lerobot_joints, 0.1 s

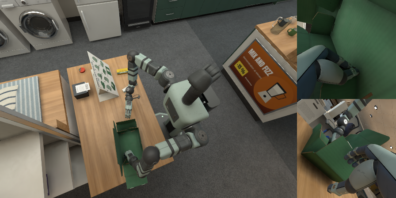R joints 103 59 10 118 -43 -16 -122, 378 -154 97, 30 53 -80, 26 76 60, 61, tips 13 2 105, 17 76 105, 3 75 105, -11 76 102. L joints 106 -4 -17 97 -51 11 -95, 489 144 18, 36 7 -93, -4 100 6, 0, tips 21 -32 104, 17 -41 105, 5 -36 101, -10 -38 100. Torso joints 772. Base. Camera 452 197 1197, -23 -35 -91, -93 36 9
{"right_j1.pos": 102.7, "right_j2.pos": 58.8, "right_j3.pos": 10.5, "right_j4.pos": 118.4, "right_j5.pos": -43.2, "right_j6.pos": -16.2, "right_j7.pos": -122.4, "right_grip.pos": 75, "right_thumb_x.pos": 12.8, "right_thumb_y.pos": 2.4, "right_thumb_z.pos": 104.9, "right_index_x.pos": 17.5, "right_index_y.pos": 75.7, "right_index_z.pos": 105.3, "right_middle_x.pos": 3.3, "right_middle_y.pos": 75.4, "right_middle_z.pos": 105.4, "right_ring_x.pos": -10.5, "right_ring_y.pos": 76.4, "right_ring_z.pos": 102.3, "left_j1.pos": 105.6, "left_j2.pos": -3.5, "left_j3.pos": -17.5, "left_j4.pos": 97.0, "left_j5.pos": -51.4, "left_j6.pos": 11.5, "left_j7.pos": -94.9, "left_grip.pos": 0, "left_thumb_x.pos": 21.0, "left_thumb_y.pos": -32.3, "left_thumb_z.pos": 104.3, "left_index_x.pos": 17.4, "left_index_y.pos": -40.6, "left_index_z.pos": 105.0, "left_middle_x.pos": 4.6, "left_middle_y.pos": -35.5, "left_middle_z.pos": 100.8, "left_ring_x.pos": -10.2, "left_ring_y.pos": -38.1, "left_ring_z.pos": 100.0, "t1.pos": 772.0, "forward.pos": 0.0, "left.pos": 0.0, "turn_left.pos": 0.0}

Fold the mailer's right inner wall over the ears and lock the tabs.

{"right_j1.pos": 97.1, "right_j2.pos": 56.5, "right_j3.pos": 16.4, "right_j4.pos": 111.1, "right_j5.pos": -47.1, "right_j6.pos": -19.4, "right_j7.pos": -117.4, "right_grip.pos": 75, "right_thumb_x.pos": 12.8, "right_thumb_y.pos": 2.3, "right_thumb_z.pos": 104.9, "right_index_x.pos": 17.4, "right_index_y.pos": 75.9, "right_index_z.pos": 105.3, "right_middle_x.pos": 3.2, "right_middle_y.pos": 75.2, "right_middle_z.pos": 105.4, "right_ring_x.pos": -10.6, "right_ring_y.pos": 76.5, "right_ring_z.pos": 102.3, "left_j1.pos": 105.4, "left_j2.pos": -3.4, "left_j3.pos": -17.4, "left_j4.pos": 96.9, "left_j5.pos": -51.5, "left_j6.pos": 11.5, "left_j7.pos": -95.1, "left_grip.pos": 0, "left_thumb_x.pos": 15.3, "left_thumb_y.pos": -61.4, "left_thumb_z.pos": 88.9, "left_index_x.pos": 14.4, "left_index_y.pos": -15.9, "left_index_z.pos": 90.1, "left_middle_x.pos": 4.4, "left_middle_y.pos": -35.0, "left_middle_z.pos": 100.8, "left_ring_x.pos": -10.2, "left_ring_y.pos": -37.9, "left_ring_z.pos": 99.9, "t1.pos": 771.9, "forward.pos": 0.1, "left.pos": 0.0, "turn_left.pos": 0.0}
